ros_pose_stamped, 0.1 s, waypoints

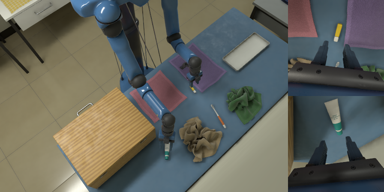R 689 -372 921, 30 -36 -88, 77 63 0, 50. L 496 76 919, 14 -3 -99, 19 98 0, 40. Base. Camera 945 -637 2425, -37 24 -90, 66 75 -7
right_pose: {position: {x: 0.6888, y: -0.3717, z: 0.9209}, orientation: {x: 0.416, y: 0.877, z: -0.102, w: 0.218}}
right_gripper: {position: 0.0501}
left_pose: {position: {x: 0.4957, y: 0.0756, z: 0.9187}, orientation: {x: 0.093, y: 0.993, z: -0.008, w: 0.070}}
left_gripper: {position: 0.0401}
base: {forward: 0.0000, left: 0.0000, turn_left: 0.000}

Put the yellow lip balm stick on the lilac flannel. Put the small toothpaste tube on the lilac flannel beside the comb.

right_pose: {position: {x: 0.6893, y: -0.3717, z: 0.8951}, orientation: {x: 0.415, y: 0.877, z: -0.103, w: 0.220}}
right_gripper: {position: 0.0492}
left_pose: {position: {x: 0.4965, y: 0.0755, z: 0.8928}, orientation: {x: 0.093, y: 0.993, z: -0.008, w: 0.067}}
base: {forward: 0.0004, left: 0.0001, turn_left: 0.000}
